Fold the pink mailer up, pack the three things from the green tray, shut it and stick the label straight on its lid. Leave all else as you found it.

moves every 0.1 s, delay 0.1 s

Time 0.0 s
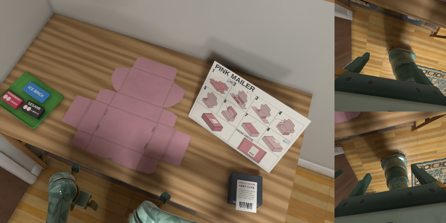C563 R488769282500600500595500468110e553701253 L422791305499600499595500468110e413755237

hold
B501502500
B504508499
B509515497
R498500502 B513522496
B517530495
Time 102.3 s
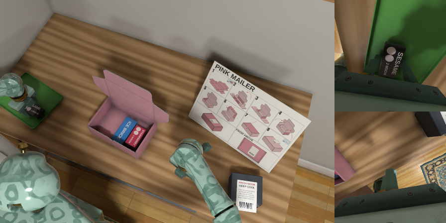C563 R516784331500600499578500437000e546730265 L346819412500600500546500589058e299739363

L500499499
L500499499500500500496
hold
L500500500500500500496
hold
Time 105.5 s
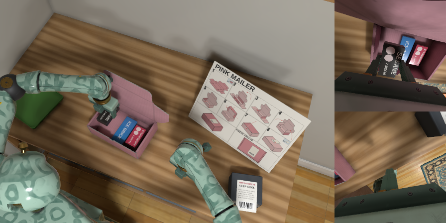C563 R516784331500600499578500437000e546730265 L439793397500600500587500452050e367730389

hold
hold
hold
L499499500
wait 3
L499507500
L499518500
L499534500
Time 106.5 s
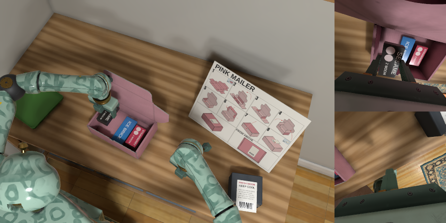C563 R516784331500600499578500437000e546730265 L438794397500600500588500452050e367731389

L499544500
L499544500
L500535500
L500523499
L500511499501500500510
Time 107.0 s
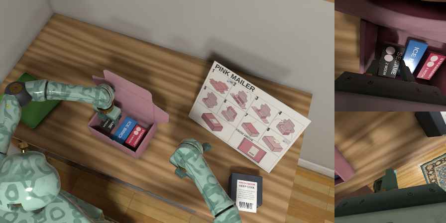C563 R516784331500600499578500437000e546730265 L438815397499600499588500452050e368744390

L500504499500500500508
hold
hold
hold
hold
R499499502502497500500 L500491499
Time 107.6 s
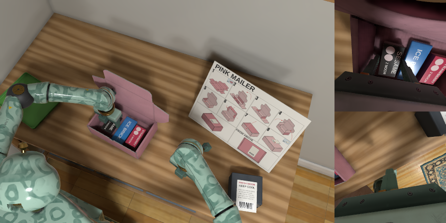C563 R516784331500600499578500437000e546730265 L438818397499600499588500452058e368746389

R498499505505493501500 L499480500
R496499509509487502500 L499465500500501499500
R494498514512481502500 L498454500501503498471
R494498516514478502500 L493456501502507495500
R493498517515477503500 L487466503502513492500
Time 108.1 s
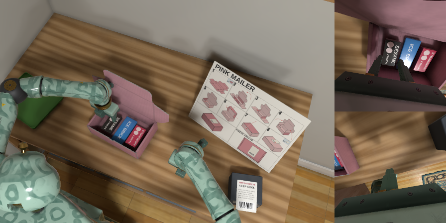C563 R514784336495599513590510458000e546732263 L438802397502600501586498449030e366738390

R493498517516477503500 L480478505503519488500
R494498518516477503500 L476487506504523484500
R493497518516476503500 L475491506504525483500
R493497518516476503500 L475491506504526483500
R494498517515477503500 L476491507504525483500
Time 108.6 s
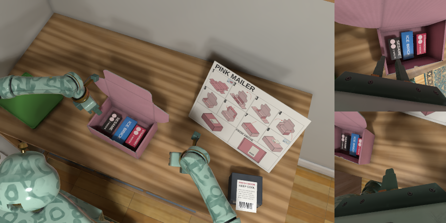C563 R510783346479591535598521505000e547738258 L426792400529596502557484419029e342740388

R494499517515477503500 L477491508504525483472
R494498517515477503500 L480490512504525483500
R494498517516477503500 L481490516504526483500
R494498517516477503500 L483491519505525483500
R494498518515476502500 L485491521505525482500
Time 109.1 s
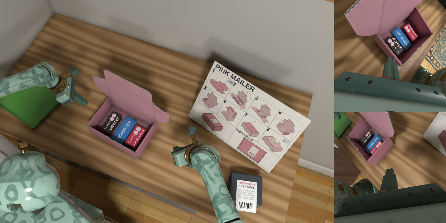C563 R507782355456578545584518551000e547742259 L414787406555582489508482402000e321749380

R493498518515476502500e500506518 L485490523505526482500
R493498518516477503500 L486490523505525482500
R496497521516480505500 L491490523503523482500
R499496527516484508500 L498490525501520481500
R503494536515490513500 L513488530497513479500e546515516
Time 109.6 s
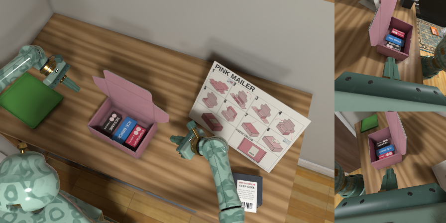C563 R504780366432561542555504584000e546746269 L407782419570562466460495409000e322754380

R506492540513496516500e490529534 L525488531493506479500e562523515
R506493532510499514500e489530528 L525492524493502483500e560519510
R504495521507500510500e490522519 L519496514494500489500e545507505
R501496509504501505500e495511509 L511497506497499495500e524501502
hold
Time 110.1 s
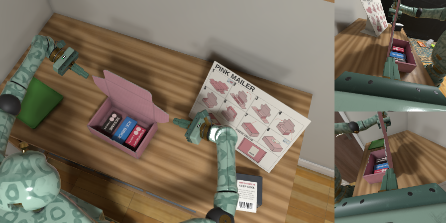C563 R506777383418535545548500588000e541759285 L417778431582534454451500413000e350762387

hold
hold
hold
R494496502 L507498494500501500500
R489494504e497506504 L513497490e503509498
R488495502e497509502 L512497489e502512497
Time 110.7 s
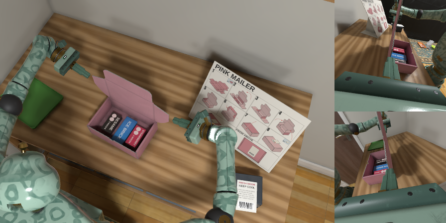C563 R505777383418535546549500587000e541760285 L418778431582534454451500413000e351762387

R490498499e498507499 L505498491e497511496
R492498497e500505497 L500499491e494510497
R492500494e500505495 L499499491e493510496
R490500493e500506493 L499500489e492511496
R488500491e500506492 L499499486
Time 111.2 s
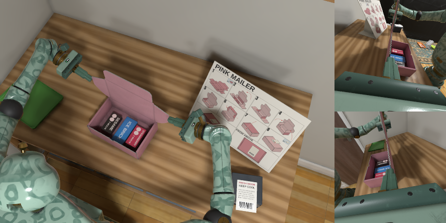C563 R501776382419535546549500587000e540764284 L421777426582535454451500413000e349768385

R484500490e500508491 L499500481
R480500490 L501500477
R474500491 L505500473
R471500494 L509501472
R470501499 L513502473
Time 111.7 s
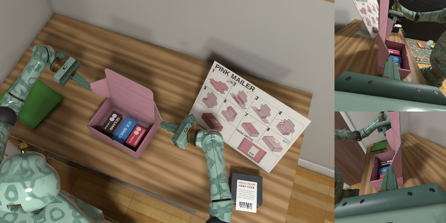C563 R493775377419535547550499587000e541766279 L421777417582534455452500413000e341775380

R470502503 L517502475
R472502508 L521501480
R475500512 L523500484
R480500515 L523499490
R485499516 L521499494
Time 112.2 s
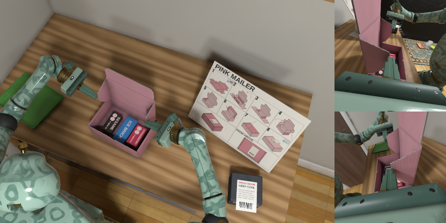C563 R478776379418535546549500587000e539768284 L430777405582534454451500413000e341781378

R491499512 L515499497
R497499505
R508499490 L488500502
R520499478 L471500507
R530500478e510493474 L466499516
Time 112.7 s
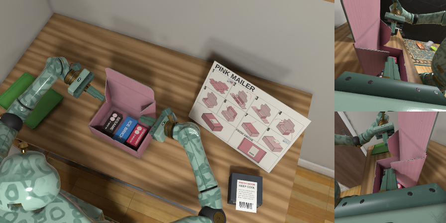C563 R475776382418535546549500587000e537769287 L434777405582534454451500413000e344781378

R536500486 L470499526
R538500499 L482500533
R534500511500500500511 L494500535500501500511
R525500521 L507499531
R514500525500500500540 L515499525500500501538
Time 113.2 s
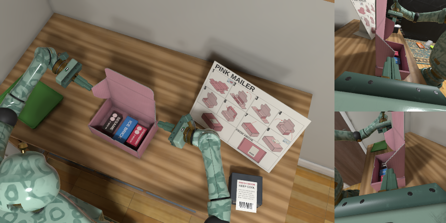C563 R493776379419535546549500587000e540767281 L422777418582534453450500413012e344774381

R501500520500500500539 L517500512
R492499514500500500515 L517499500501499500515
R485499509 L516499491
R481499507 L515499487
R479499506 L515500485
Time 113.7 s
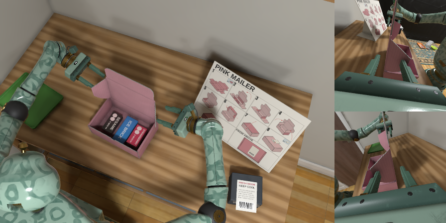C563 R493776389418534546549500587055e536767291 L431777423582534454451500413056e354770385

R478499506 L516500483
R478499507e497499507 L516500484
R480499508500500500485 L517499486500500500484
R484499510 L517499490
R487500512500501500471 L517499494500500500476
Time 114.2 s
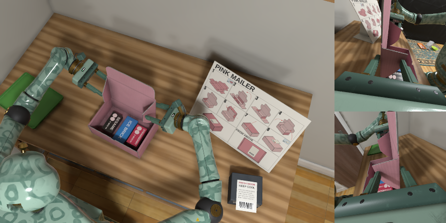C563 R482776392418535546549500587053e534768296 L440777415582534454451500413048e355775383

R491501511 L514499498
R494500509 L510500500
L505500500
hold
R499500500
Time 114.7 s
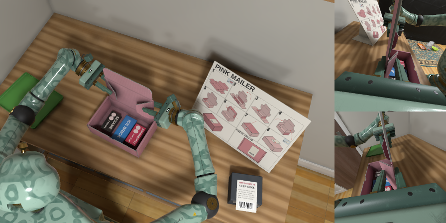C563 R478776397418535546549500587025e532768300 L446777414582534454451500413024e359775383

R499500500500500500490 L500499500500500500490
R499500500500500500490 L500499500500500500490
R500500500500500500482 L500500499500500500493
L500500499500500500493
L500500499500500500490
